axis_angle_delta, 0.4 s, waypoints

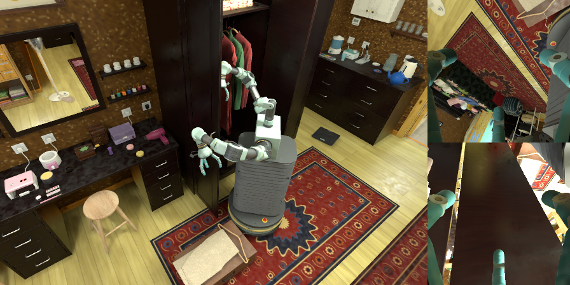R 427 -229 1211, 8 41 -91, -46 82 33, 119, tips 0 -68 147, 58 34 147, -59 34 147. L 371 398 1068, -39 36 -85, 49 -70 -52, 116, tips 0 65 147, 57 -33 147, -57 -33 147. Camera 149 1477 2275, 14 -73 -67, -98 -18 0

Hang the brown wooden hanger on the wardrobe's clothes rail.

right position: -1.9 0.6 -6.3; rotation: 0.89 -0.31 0.33 19.5; gripper: 10.3; thumb: 0.0 0.6 0.1; index: -0.7 -0.4 0.1; middle: 0.7 -0.4 0.1
left position: -2.6 2.5 -13.2; rotation: 0.72 0.01 0.70 32.6; gripper: 10.3; thumb: 0.0 -0.9 0.0; index: -0.6 0.3 0.0; middle: 0.6 0.3 0.0
